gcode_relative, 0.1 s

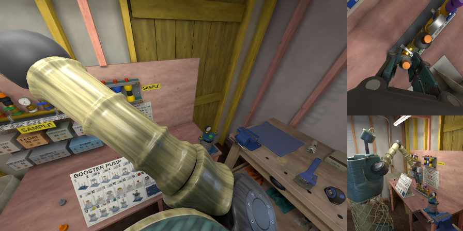R 727 -276 149, 1 -29 -96, -100 -8 1, 28. Base. Head -49 35. Camera 106 -66 822, 53 -62 -58, -76 -65 0

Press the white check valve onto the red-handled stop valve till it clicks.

G91 G1 X-0.8 Y-0.7 Z-4.2 A0.0 B0.0 C0.0 S18.5
